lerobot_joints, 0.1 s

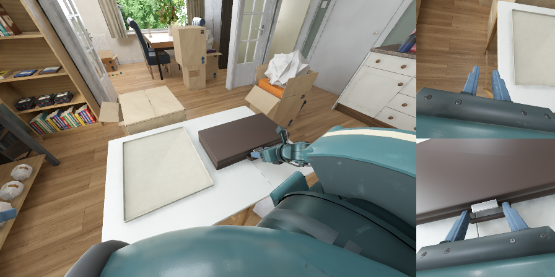R joints 92 116 -132 125 -165 25 66, 318 -488 53, 69 -13 -71, -19 -98 0, 66. L joints 28 65 -19 135 -119 81 32, 432 257 219, 58 -19 -79, -32 -95 -1, 25. Torso joints 357. Base. Head -35 43. Camera 98 -47 540, 60 -41 -68, -57 -82 0
{"right_j1.pos": 92.4, "right_j2.pos": 116.3, "right_j3.pos": -132.0, "right_j4.pos": 124.6, "right_j5.pos": -164.9, "right_j6.pos": 25.0, "right_j7.pos": 65.8, "right_grip.pos": 60, "left_j1.pos": 27.8, "left_j2.pos": 65.3, "left_j3.pos": -19.2, "left_j4.pos": 135.0, "left_j5.pos": -119.2, "left_j6.pos": 81.1, "left_j7.pos": 31.7, "left_grip.pos": 23, "t1.pos": 356.9, "forward.pos": 0.0, "left.pos": 0.0, "turn_left.pos": 0.0, "pan.pos": -34.5, "tilt.pos": 43.0}

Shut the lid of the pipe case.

{"right_j1.pos": 91.5, "right_j2.pos": 116.5, "right_j3.pos": -131.1, "right_j4.pos": 124.8, "right_j5.pos": -164.4, "right_j6.pos": 24.8, "right_j7.pos": 65.3, "right_grip.pos": 60, "left_j1.pos": 27.8, "left_j2.pos": 65.3, "left_j3.pos": -19.2, "left_j4.pos": 135.0, "left_j5.pos": -119.2, "left_j6.pos": 81.1, "left_j7.pos": 31.7, "left_grip.pos": 23, "t1.pos": 356.9, "forward.pos": 0.1, "left.pos": 0.1, "turn_left.pos": 0.0, "pan.pos": -34.5, "tilt.pos": 43.0}
